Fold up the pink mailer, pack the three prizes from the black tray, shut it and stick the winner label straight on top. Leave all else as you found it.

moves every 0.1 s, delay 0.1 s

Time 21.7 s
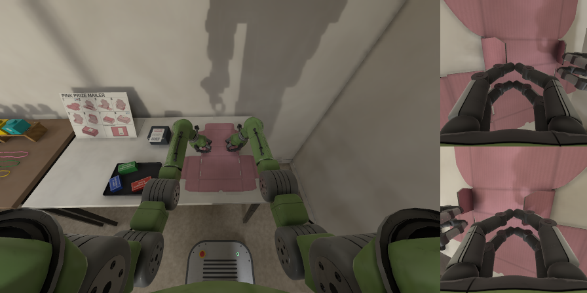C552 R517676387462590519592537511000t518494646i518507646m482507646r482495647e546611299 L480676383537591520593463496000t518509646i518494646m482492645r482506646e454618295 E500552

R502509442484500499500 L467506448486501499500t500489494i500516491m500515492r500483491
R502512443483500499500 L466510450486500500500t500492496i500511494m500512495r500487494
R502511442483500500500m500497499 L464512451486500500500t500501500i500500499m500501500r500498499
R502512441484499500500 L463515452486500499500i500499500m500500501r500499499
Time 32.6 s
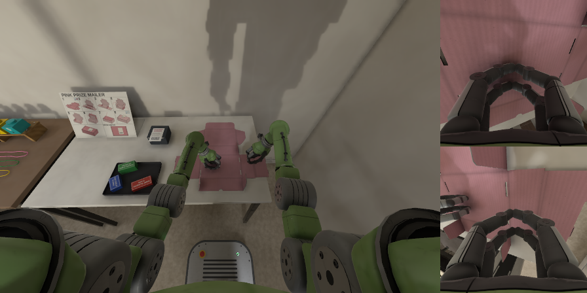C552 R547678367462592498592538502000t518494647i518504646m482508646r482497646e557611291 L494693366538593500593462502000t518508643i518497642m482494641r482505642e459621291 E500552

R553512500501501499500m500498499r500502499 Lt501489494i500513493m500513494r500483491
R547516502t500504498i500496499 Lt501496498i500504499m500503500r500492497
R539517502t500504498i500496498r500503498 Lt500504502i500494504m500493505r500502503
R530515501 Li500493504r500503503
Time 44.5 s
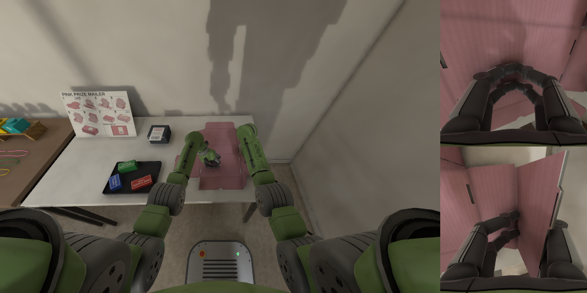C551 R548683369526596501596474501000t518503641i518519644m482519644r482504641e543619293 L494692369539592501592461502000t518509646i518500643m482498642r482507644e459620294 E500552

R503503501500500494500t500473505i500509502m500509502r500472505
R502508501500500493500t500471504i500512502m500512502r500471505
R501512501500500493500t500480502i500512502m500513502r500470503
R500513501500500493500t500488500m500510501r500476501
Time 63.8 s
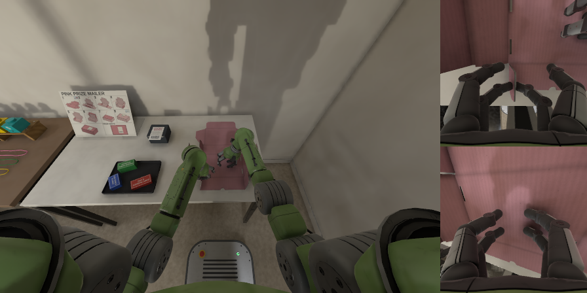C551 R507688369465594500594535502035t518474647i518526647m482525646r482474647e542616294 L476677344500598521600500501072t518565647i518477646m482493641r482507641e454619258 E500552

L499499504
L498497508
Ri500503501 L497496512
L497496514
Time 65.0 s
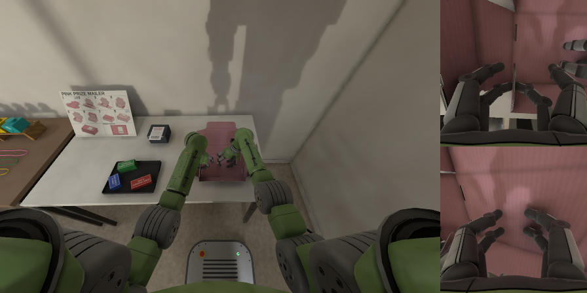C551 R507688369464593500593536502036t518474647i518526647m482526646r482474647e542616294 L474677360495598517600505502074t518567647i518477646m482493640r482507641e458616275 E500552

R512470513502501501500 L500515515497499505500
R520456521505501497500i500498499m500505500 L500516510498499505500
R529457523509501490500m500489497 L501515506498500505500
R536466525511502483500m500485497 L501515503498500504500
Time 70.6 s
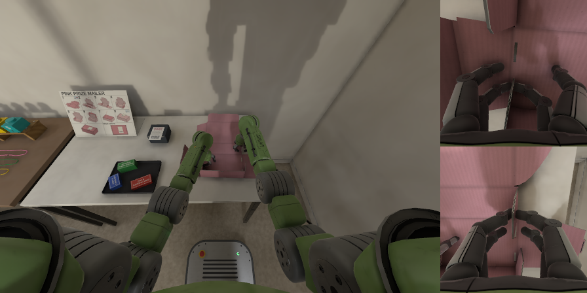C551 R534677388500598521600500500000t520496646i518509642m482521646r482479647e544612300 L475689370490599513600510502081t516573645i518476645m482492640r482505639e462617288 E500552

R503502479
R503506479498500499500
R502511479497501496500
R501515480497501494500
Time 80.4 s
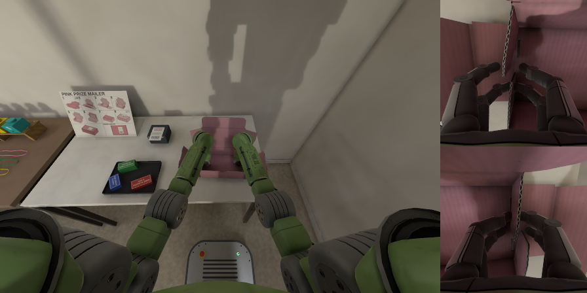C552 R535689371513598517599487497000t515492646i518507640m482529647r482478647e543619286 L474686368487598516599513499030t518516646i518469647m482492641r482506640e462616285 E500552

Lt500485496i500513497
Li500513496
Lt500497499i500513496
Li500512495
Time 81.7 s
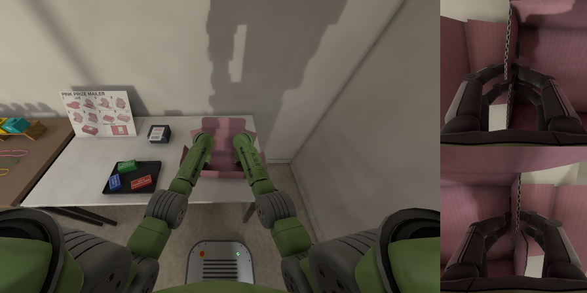C552 R535688371513598517599488497001t515491646i518508641m482529647r482478647e543619285 L474687369487598517599514499000t519501642i518487643m482492641r482506640e462616285 E500552

R500495500t500498499i500502500m500504500r500496500 Lt499493498
R502477493497501503500t502487500i500512503m500509500r500492500 Lt500493498
R504458485494501507500t502480501i500520505m500513500r500488500
R504448481493501509500t503480501i500522505m500513500r500488500
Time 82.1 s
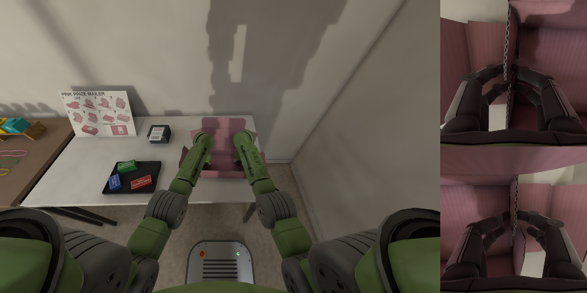C552 R535683369511598516599489497010t515486646i518512641m482534647r482473647e543617284 L474687368487598517599514499000t518500643i518486643m482491641r482505640e462616284 E500552

R505448481493501508500m500508500r500493499
R511452488492500507500t501494500m500502500r500499499
R516459496492500505500i500504501m500498500e508480512
R511475500495500503500m500496500e505490511
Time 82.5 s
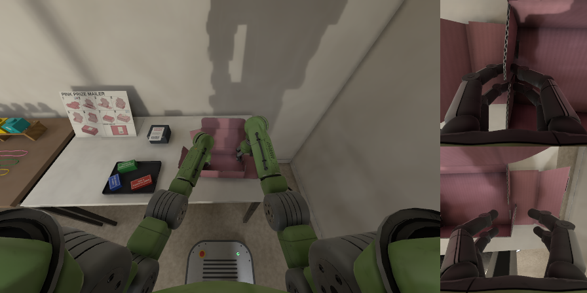C552 R538662362499600507600501496050t518466647i518533646m482545647r482463647e547607282 L474687369487598517599514499000t518500643i518486643m482491641r482505640e462616285 E500552

R504491501m500495500e502497506
Rm500495500
Rm500495500
Rm500495500
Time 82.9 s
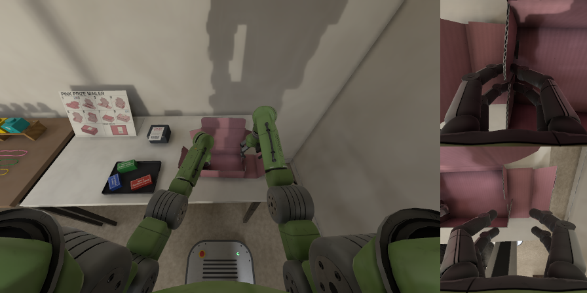C552 R541655362497600503600503496053t518465647i518535647m482541647r482464646e548604285 L474687369487598517599514499000t518500643i518486643m482491641r482505640e462616284 E500552

Rm500496500
R499500499m500497500
R498500498
hold
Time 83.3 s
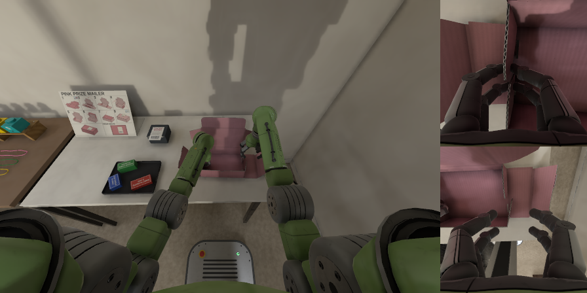C552 R541655362497600502600503496053t518465647i518535647m482536647r482464646e548604285 L474687369487598517599514499000t518500643i518486643m482491641r482505640e462616284 E500552

hold
hold
R493519503505500500500
R487538506511501499500
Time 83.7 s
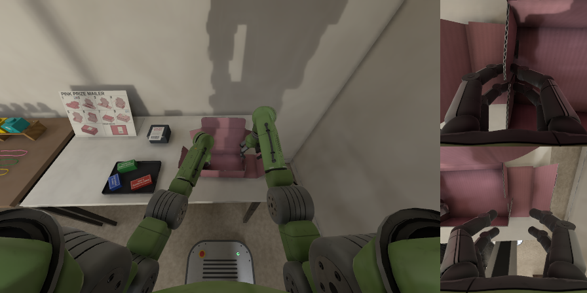C552 R540655362497600504600504496053t518465647i518535647m482535647r482464646e548604284 L474687369487598517599514499000t518500643i518486643m482491641r482505640e462616284 E500552

R487548505512501499500
R489548504511500500500
R490540503508500500500
R488528502
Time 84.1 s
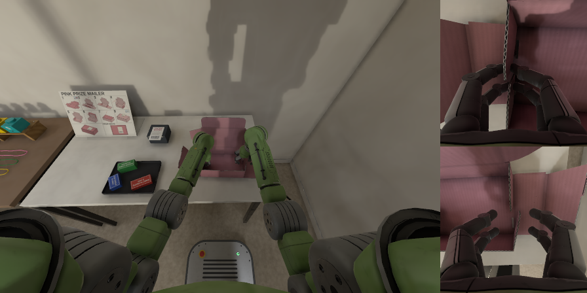C552 R535675364497598518600503496053t518465647i518535647m482535647r482464646e547616277 L474687369487598517599514499000t518500643i518486643m482491641r482505640e462616284 E500552

R484515501502500500500
R481506501
R485500501
R492495500
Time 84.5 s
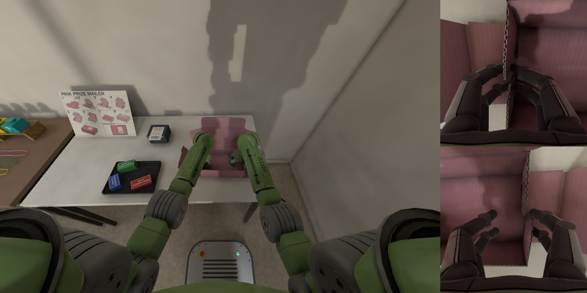C552 R529681365498598521600503496053t518465647i518535647m482538647r482464646e545620276 L474687369487598517599514499000t518500643i518486643m482491641r482505640e462616284 E500552

R499480498498500500500m500495500
R504463497496500500500m500493499
R513451496492500501500m500493499
R522448495489500501500m500494499
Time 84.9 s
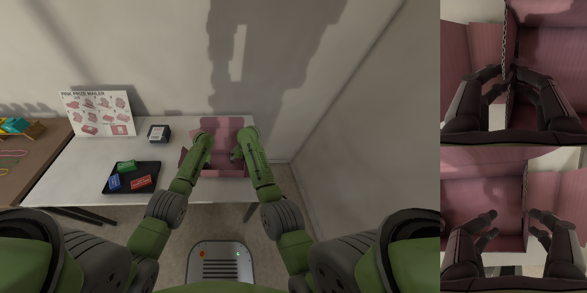C552 R529670364498598517600503496053t518465647i518535647m482536647r482464646e545616277 L474687369487598517599514499000t518499643i518485643m482491641r482505640e462616284 E500552

R533459496489500502500m500499500e510475518
R542473497490500504500m500502501e515483517
R549487498493500505500e519489512
R549497498496500504500m500502500
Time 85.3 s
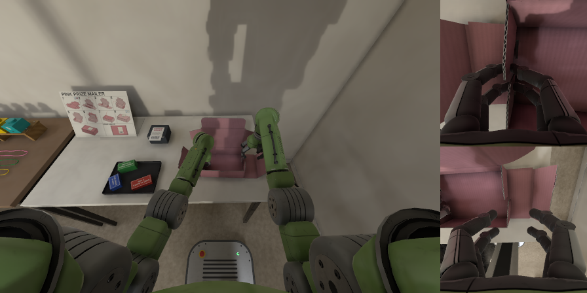C552 R545655362493600503600508495053t518465647i518535647m482534647r482464646e549607284 L474688369487598517599514499000t518499643i518485643m482491641r482505640e462617284 E500552

R531501497
R510500499
R500500500
hold
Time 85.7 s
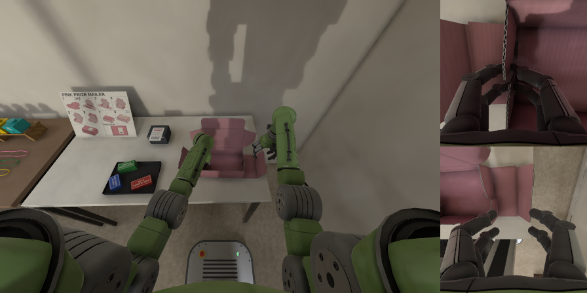C552 R555656361490599501599510495053t518465647i518535647m482535647r482464646e554605285 L474688369487598517599514499000t518499643i518485643m482491641r482505640e462617284 E500552

R503501500500499501500
R526505502500498503500
R551511503500498505500
R557521502500499508500
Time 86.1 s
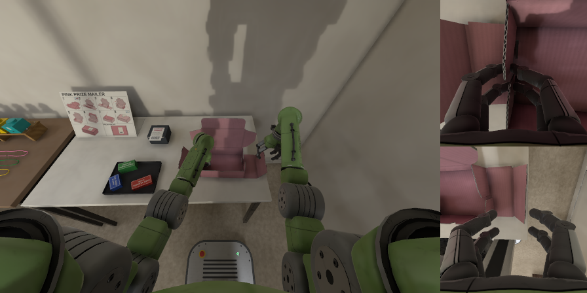C552 R564657362487599500599513497053t518465647i518535647m482535646r482464646e557606286 L475688369487598517599514499000t518499643i518485643m482491641r482505640e462617285 E500552

R549532500501500509500
R532543499501500507500
R515551499501500506500e513524504 Le500502499
R497553500501500505500
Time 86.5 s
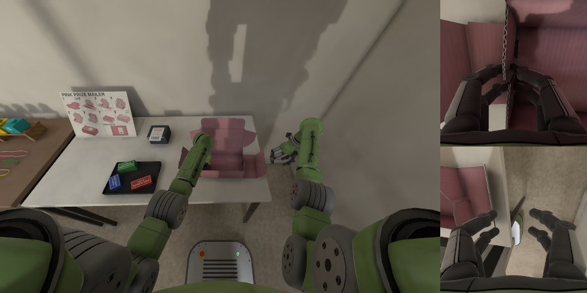C552 R581673362474597500597526498053t518465647i518535647m482535646r482464646e567609290 L474688369487598517599514499000t518499643i518485643m482491641r482505640e461616284 E500552

R484548500501500504500
R475535501501500504500
R473523501501500504500
R476510500501500505500
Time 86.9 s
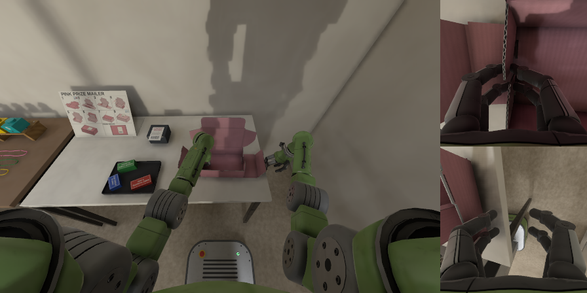C552 R574690362467594501594533498053t518465647i518535647m482535646r482465646e568617291 L474687368487598517599514499000t518499643i518485643m482491641r482505640e462615284 E500552

R481501500500501506500
R487491500500500509500
R489485500501500513500
R489482501501500515500
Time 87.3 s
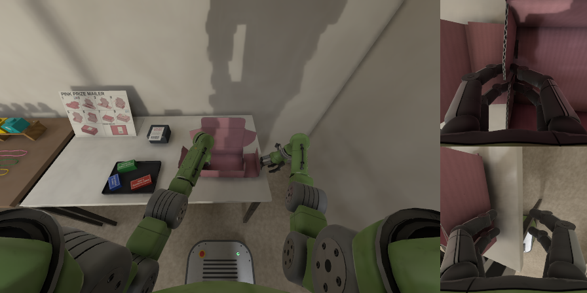C552 R567689362456590501590544498053t518465647i518535647m482535646r482465646e567617291 L474687369487598517599514499000t518499643i518485643m482491641r482505640e462615284 E500552

R487481501500500515500r500499501
R484482500500500515500
R481483500500500514500
R478485500500500512500e500498501
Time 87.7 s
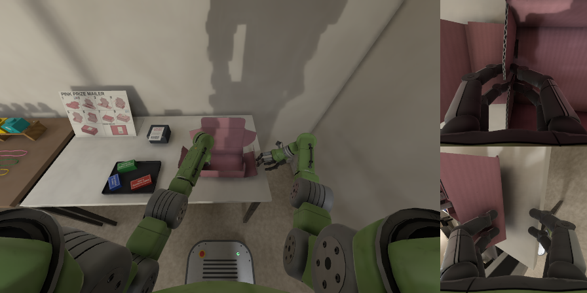C552 R561681362437578502577563498053t518466646i518535647m482535646r482465647e570614292 L474687368487598517599514499000t518499643i518485643m482491641r482505640e462615284 E500552

R475487500500500510500e496501500
R473491500500500507500 Le500506500
R471493501
R467495500500500498500r500500499
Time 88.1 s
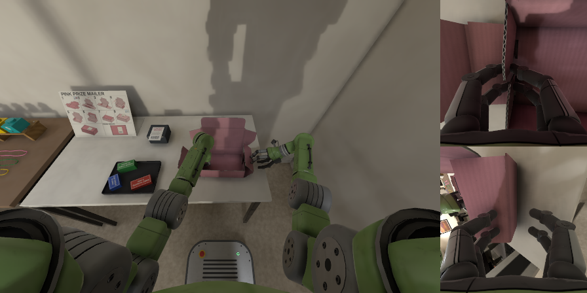C552 R550675363428569502569572498053t518465647i518535647m482535646r482465647e568613292 L474687368487598517599514499000t518499643i518485643m482491641r482505640e462615284 E500552

R465495501501500492500
R469497499504500486500r500499500
R474498498509501481500
R479501498514503476500
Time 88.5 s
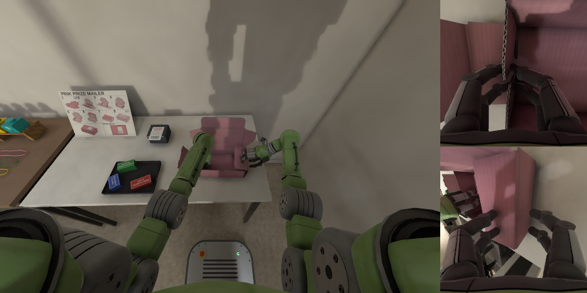C552 R537674362439579506579561501053t518465647i518535647m482535646r482465646e560614286 L474687368487598517599514499000t518499643i518485643m482491641r482505640e462616284 E500552

R483503499517504474500
R490502500512503483500
R497500501
hold
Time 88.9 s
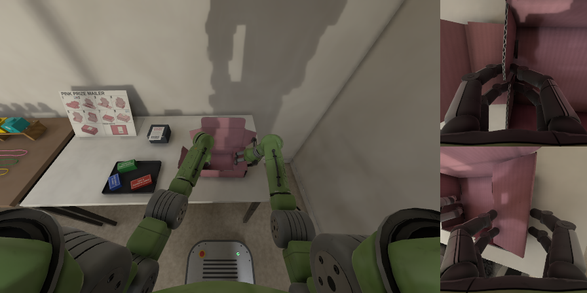C552 R532674363465591524594535506054t518465647i518536647m482535646r482464647e552619272 L474687369487598517599514499000t518499643i518485643m482491641r482505640e462616285 E500552

Ri500499499
Rr500501500
hold
R497503502506502494500t500505500i500495500m500495500r500501500
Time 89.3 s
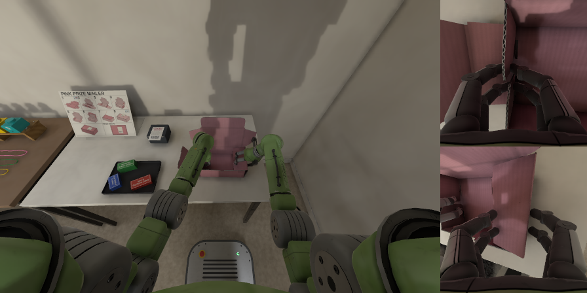C552 R532674363465590524593535506054t518465647i518535646m482535646r482464647e551619271 L474687369487598517599514499000t518499643i518485643m482491641r482505640e462616284 E500552

R494507507517505485500r500499500
R494509513524508480500t500505500i500501500m500495500r500499500
R496509520526510480500t500505500i500502500m500501500r500501500
R499509524525509484500t500505500m500501500r500501500
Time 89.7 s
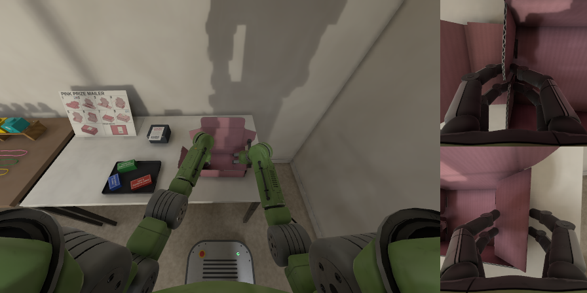C552 R531677368487587548599513503047t518470647i518534646m482532647r482462647e549623263 L474687369487598517599514499000t518499643i518485643m482491641r482505640e462616285 E500552

R501510523522506490500t500505500r500501500
R503512519518503495500t500505500r500501500
R504514514514501498500t500505500r500501500
R505511510510501499500t500505500r500501500
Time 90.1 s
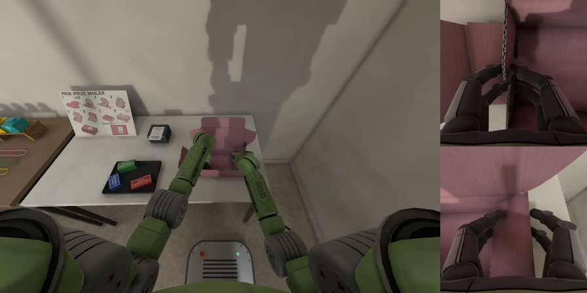C552 R532681378501570572600500498043t518476647i518535646m482533647r482457646e548630258 L475687369487598517599513499000t518499643i518485643m482491641r482505640e462616285 E500552

R505508505505501499500t500504499i500495499m500495499r500505500
R506507502502500499500t500508498i500491499m500491499r500510500
R507507502
R508507502
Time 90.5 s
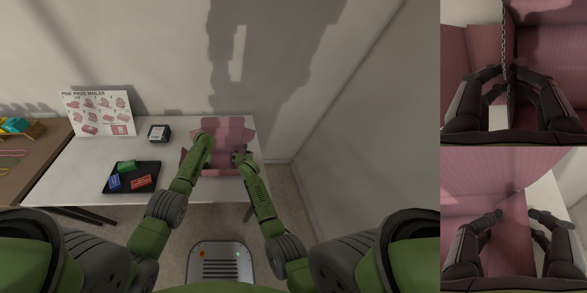C552 R533682380501563577600501499039t519474647i518530646m482527646r482459647e549632257 L475687369487598517599513499000t518499643i518486643m482491641r482505640e463616285 E500552

R509506502t499509497i500497499m500497499
R510506502t499511497i500497499m500496499r500509499
R510506501t499512497i500496499m500495499r500510499
R510505500t499513496i500495499m500495498r500512498
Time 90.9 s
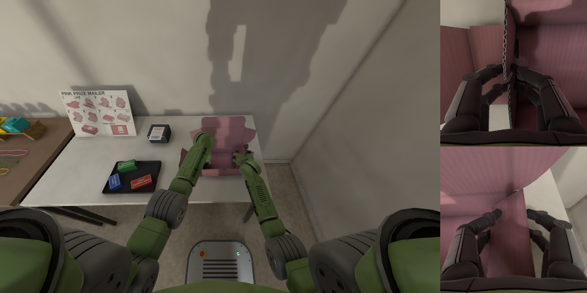C552 R534682380500563578600500499036t519473647i518525645m482523645r482460647e549632257 L475687369487598517599513499000t518500643i518486643m482493641r482506641e463616285 E500552

R509505500t499514496i500495499m500495498r500513498
Rt499515496i500494499m500494498r500514498
Rt499516496i500494499m500493498r500515498
Rt499517495i500493498m500492497r500517497
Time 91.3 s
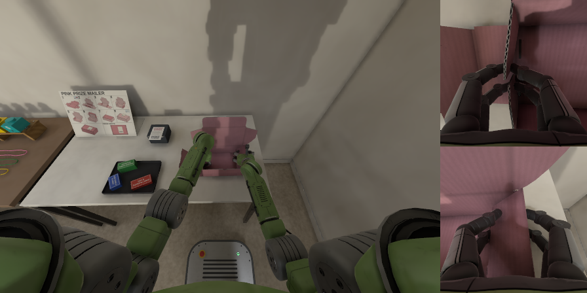C552 R535682380501563578600500499034t519473647i518523645m482522645r482460646e549632256 L475687369487598517599513499000t518500643i518485643m482493641r482507641e463616285 E500552

hold
hold
R506508501498502500500
R506510501t499515496i500496499m500495499r500513498
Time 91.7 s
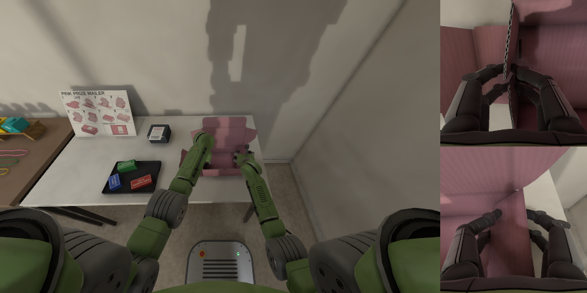C552 R536682380501563578600500499033t519474647i518523644m482522644r482461646e549632256 L475687369487598517599513499000t518500643i518485643m482493641r482507641e463616285 E500552

R505512500t499513497i500498500m500496500r500511499
R505514500m500497500r500510499
R506517500t499512498i500499500
R506518500t499510498m500498500r500506500
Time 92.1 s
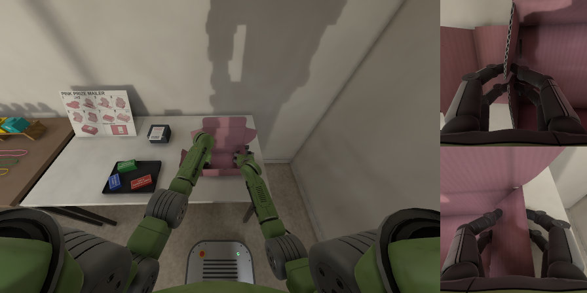C552 R535684380501562578600500499031t520475646i518522645m482522645r482465646e549633257 L475687369487598517599513499000t518500643i518486643m482493641r482507641e463616285 E500552

R505516501i500501500r500501500
R504516500r500499500
R504518500i500502500m500501500r500497500
R504519500t498505499
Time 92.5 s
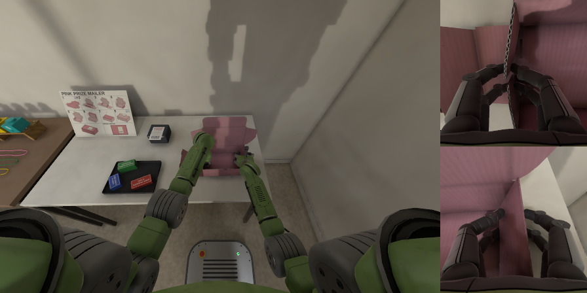C551 R536687381502564577600499497027t520479645i518523645m482521645r482471645e549633258 L475687369487598517599513499000t519500643i518486643m482493641r482507641e463616286 E500552

R505519500
R505520499
hold
R505519499
R505512499r500496502
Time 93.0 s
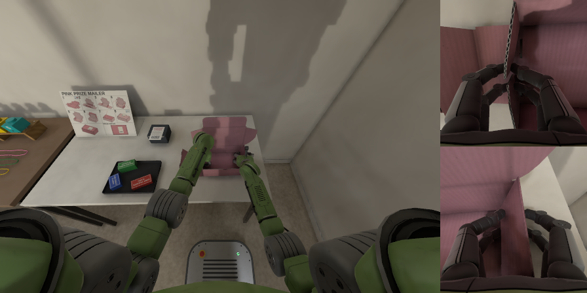C551 R536687381502564577600501497028t519480645i518524645m482522645r482472644e549633259 L475687370487598517599513499000t519500644i518486643m482493641r482507641e463616286 E500552

R505505499
R505498500
R504492500
R503492500r500499500
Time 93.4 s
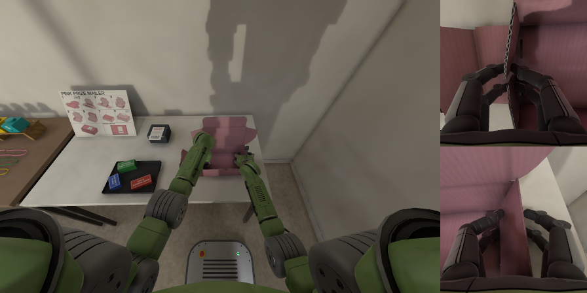C552 R536686380503564577600499497030t519478646i518524645m482522645r482468646e549633257 L475687369487598517599513499000t518500643i518486643m482493641r482507641e462616285 E500552

Rr500502499
Rt500510498i500496500m500495500r500507499
hold
Rm500496499
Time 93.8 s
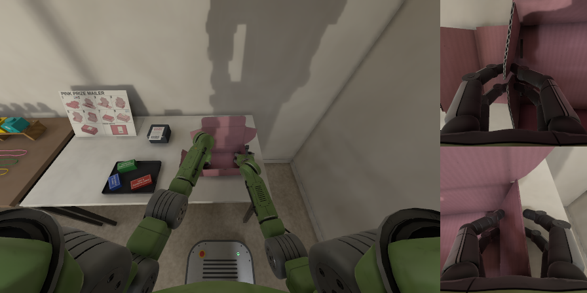C552 R536685380503564577600499497027t518479647i518522645m482521645r482468646e549633257 L475687369487598517599513499000t518500643i518486643m482493641r482507641e462616284 E500552

hold
Rt500504500r500496500
Rr500495501
Rt500504500
Rr500495501
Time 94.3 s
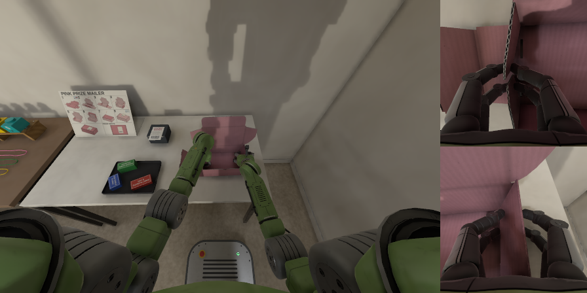C552 R536685380503564577600499497026t518478648i518520645m482520645r482466646e549633257 L475687369487598517599513499000t518500643i518486643m482493641r482507641e462616285 E500552

Rm500499500r500496500
hold
Rr500497499
Rt500504500m500498499r500497499
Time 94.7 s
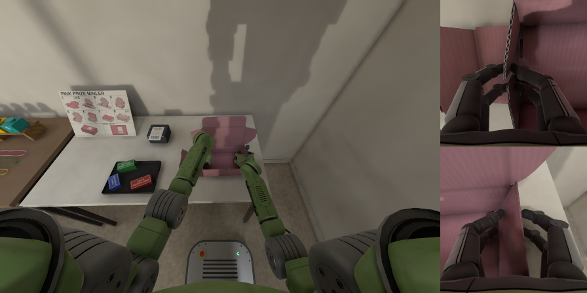C552 R536684380502564577600499497026t518478648i518520645m482519645r482461647e549633257 L475687369487598517599513499000t518500643i518486643m482493641r482507641e462616285 E500552

hold
Rr500496500
Rm500498500
Rt500504500
hold
Rt500507498i500503502m500504502r500501500
R502499501500500500500t500507497i500499502r500505500
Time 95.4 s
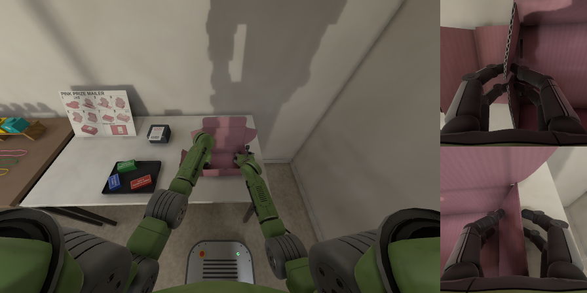C552 R536685380502564577600500498026t518478650i518520645m482519645r482456646e549633257 L475687369487598517599513499000t518500643i518486643m482493641r482507641e462616285 E500552

R503498502500499500500
R504498503500498500500i500496501r500505501
R504498503500498500500i500495500m500501500r500505500
R505498502500498500500t500505498i500495500r500505500
